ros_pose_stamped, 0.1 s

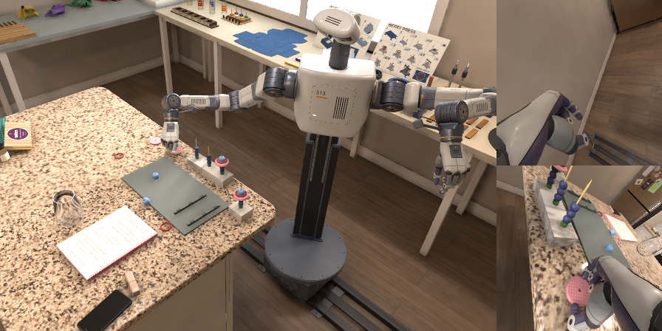R 169 -641 1, 0 0 -100, 97 24 0, 31, tips 15 15 111, 15 77 111, 6 45 63, -10 43 56, -22 42 51. L 490 351 281, 0 0 -100, -97 -25 0, 14, tips 15 -26 125, 15 -67 125, 6 -43 74, -10 -40 66, -21 -39 60. Base. Camera 1521 -50 1072, -77 -15 -62, -21 98 3
right_pose: {position: {x: 0.1693, y: -0.6408, z: 0.0006}, orientation: {x: -0.618, y: -0.786, z: -0.001, w: 0.000}}
right_gripper: {position: 0.0307}
right_thumb: {thumb_x: 0.0145, thumb_y: 0.0154, thumb_z: 0.1105}
right_index: {index_x: 0.0155, index_y: 0.0771, index_z: 0.1112}
right_middle: {middle_x: 0.0064, middle_y: 0.0450, middle_z: 0.0626}
right_ring: {ring_x: -0.0098, ring_y: 0.0427, ring_z: 0.0557}
right_little: {little_x: -0.0220, little_y: 0.0416, little_z: 0.0506}
left_pose: {position: {x: 0.4902, y: 0.3506, z: 0.2807}, orientation: {x: 0.792, y: -0.611, z: 0.000, w: 0.002}}
left_gripper: {position: 0.0143}
left_thumb: {thumb_x: 0.0150, thumb_y: -0.0261, thumb_z: 0.1245}
left_index: {index_x: 0.0152, index_y: -0.0673, index_z: 0.1251}
left_middle: {middle_x: 0.0061, middle_y: -0.0435, middle_z: 0.0741}
left_ring: {ring_x: -0.0098, ring_y: -0.0404, ring_z: 0.0664}
left_little: {little_x: -0.0210, little_y: -0.0395, little_z: 0.0595}
base: {forward: 0.0000, left: 0.0000, turn_left: 0.000}

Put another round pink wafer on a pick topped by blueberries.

right_pose: {position: {x: 0.1692, y: -0.6409, z: 0.0102}, orientation: {x: -0.618, y: -0.786, z: -0.001, w: 0.000}}
right_gripper: {position: 0.0270}
right_thumb: {thumb_x: 0.0155, thumb_y: 0.0183, thumb_z: 0.1095}
right_index: {index_x: 0.0154, index_y: 0.0746, index_z: 0.1106}
right_middle: {middle_x: 0.0064, middle_y: 0.0451, middle_z: 0.0624}
right_ring: {ring_x: -0.0100, ring_y: 0.0421, ring_z: 0.0560}
right_little: {little_x: -0.0217, little_y: 0.0416, little_z: 0.0505}
left_pose: {position: {x: 0.4903, y: 0.3503, z: 0.2808}, orientation: {x: 0.792, y: -0.611, z: 0.000, w: 0.002}}
left_gripper: {position: 0.0140}
left_thumb: {thumb_x: 0.0149, thumb_y: -0.0260, thumb_z: 0.1245}
left_index: {index_x: 0.0151, index_y: -0.0669, index_z: 0.1250}
left_middle: {middle_x: 0.0060, middle_y: -0.0437, middle_z: 0.0743}
left_ring: {ring_x: -0.0101, ring_y: -0.0397, ring_z: 0.0657}
left_little: {little_x: -0.0207, little_y: -0.0397, little_z: 0.0593}
base: {forward: -0.0001, left: -0.0001, turn_left: 0.000}
